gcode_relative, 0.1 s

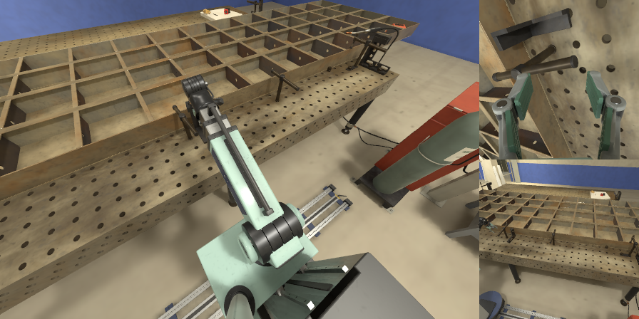R 633 -50 319, 44 -11 -89, -85 26 -45, 60. Base. Camera 16 130 823, 49 -32 -81, -55 -84 0

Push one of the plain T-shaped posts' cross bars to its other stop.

G91 G1 X2.8 Y1.4 Z-2.5 A2.7 B-0.4 C-3.1 S60.0
